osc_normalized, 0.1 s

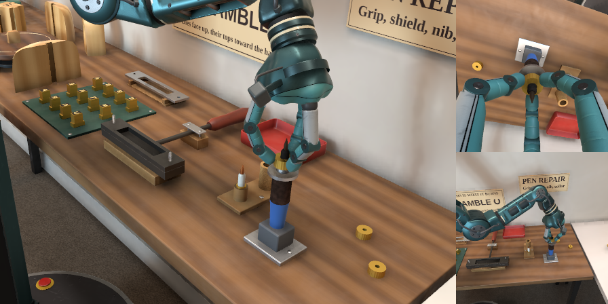R 568 -126 159, -1 0 -100, -64 77 1, 23, tips 0 -20 151, 17 10 152, -17 10 151. Base. Camera 622 -767 507, -18 86 -48, 97 23 5

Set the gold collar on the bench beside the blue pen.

[-0.004, 0.001, 0.000, -0.007, 0.001, 0.261, 0.89, 0.000, 0.000, 0.000, 0.000, 0.000, 0.000, 0.000, 0.000, 0.000, 0.000, 0.000, 0.000]
